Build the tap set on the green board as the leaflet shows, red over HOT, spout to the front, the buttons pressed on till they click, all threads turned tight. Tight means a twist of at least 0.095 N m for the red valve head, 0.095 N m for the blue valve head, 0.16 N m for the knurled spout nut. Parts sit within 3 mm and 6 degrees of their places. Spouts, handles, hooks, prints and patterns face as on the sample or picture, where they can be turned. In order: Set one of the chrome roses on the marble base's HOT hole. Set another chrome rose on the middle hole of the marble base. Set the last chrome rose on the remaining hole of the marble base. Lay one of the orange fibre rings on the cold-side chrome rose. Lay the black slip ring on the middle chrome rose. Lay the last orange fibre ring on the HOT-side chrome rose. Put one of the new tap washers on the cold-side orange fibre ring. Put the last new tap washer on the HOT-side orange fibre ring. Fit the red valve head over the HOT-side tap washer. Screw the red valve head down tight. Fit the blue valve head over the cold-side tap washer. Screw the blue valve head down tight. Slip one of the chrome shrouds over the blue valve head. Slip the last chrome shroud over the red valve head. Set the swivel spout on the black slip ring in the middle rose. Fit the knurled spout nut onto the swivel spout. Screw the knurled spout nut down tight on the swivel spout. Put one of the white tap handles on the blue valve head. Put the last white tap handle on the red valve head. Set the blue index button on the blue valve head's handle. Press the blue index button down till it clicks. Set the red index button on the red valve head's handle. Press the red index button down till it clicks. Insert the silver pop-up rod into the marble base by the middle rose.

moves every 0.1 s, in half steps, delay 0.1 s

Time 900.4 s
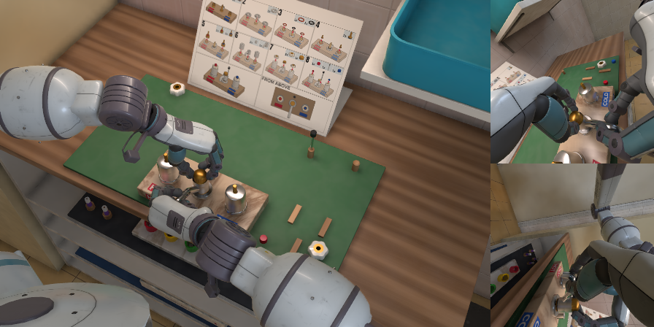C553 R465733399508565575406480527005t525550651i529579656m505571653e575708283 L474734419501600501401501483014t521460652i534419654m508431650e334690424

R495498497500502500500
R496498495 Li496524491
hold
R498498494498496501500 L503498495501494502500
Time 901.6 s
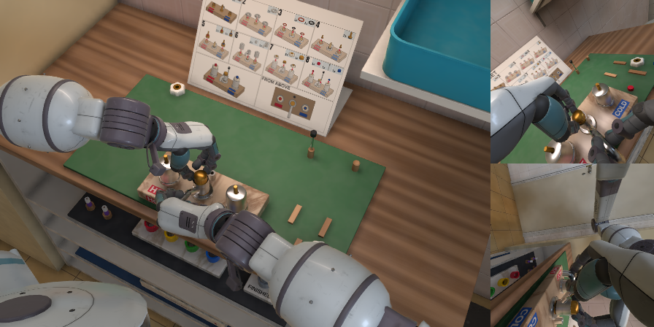C553 R467732397494565576402480509004t526553650i530584657m506572654e578688278 L473734420500600501420501440010t523458652i532422653m508434648e339691427

Rt497512495i499473491
hold
L505498496
hold
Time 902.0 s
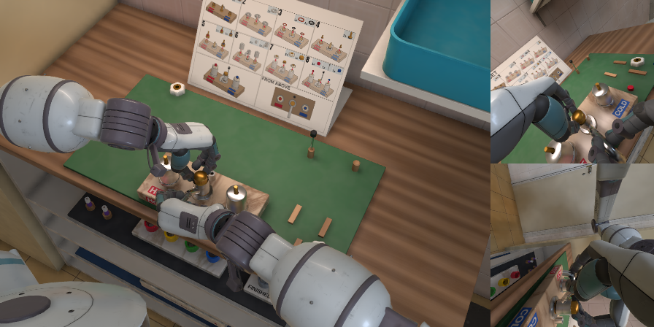C553 R467733397494565576402480509004t526553650i530584657m506572654e578688278 L473734420500600501420501440009t523458652i532422653m508434648e339691427

Lt510471489i498523492m499503500
hold
Lt507474491i498520494
R505500488498502501500 Lt503488497i499509497m500499500
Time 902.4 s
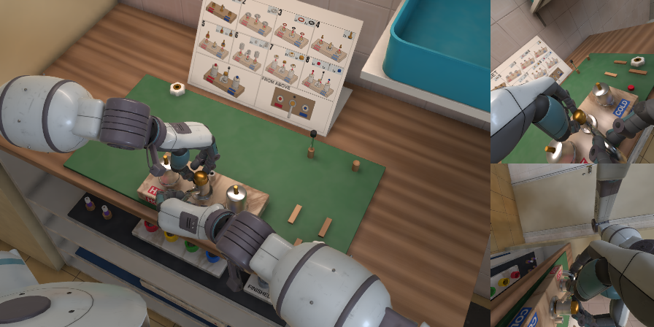C553 R467733397494565576402480509004t526553650i530584657m506572654e578688278 L472734420500600501420501440007t524458652i533422654m508437648e338691427

R502500487498508501500e502526493 L512498493t500500499i499500499m501498500
R501500489499512498500e500542497 L514498491500502500500t501501499i500499499m501497500
R497500490499514498500e497550503 L510498494500504500500t502500499m501497500
R494500492500514500500t498514494i499473491m501494497 L506498495500510500500i500498500
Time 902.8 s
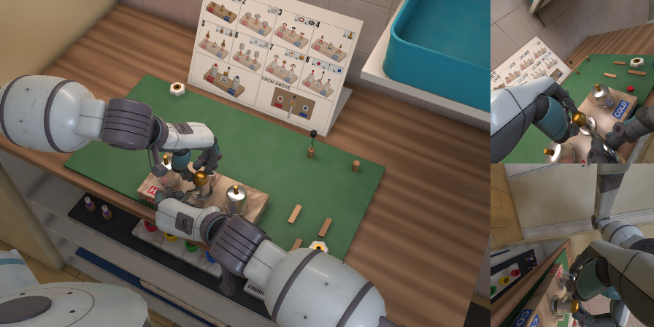C553 R467733397501565576403481517005t526552650i530582657m506572654e578698279 L474734420500600501419501441014t520463652i532421653m508434648e339691428

R492500496498514501500 L503498495500518500500t504498499i500498500m500497500
R493498495498510501500t499517493 L503498495500534500500t505503500i500494501m500492502
Ri499476492m500494497 L503498497500550500500t504507500i501491501m500486504
Rt500519492 L502498499502560499500t504508501m500486505
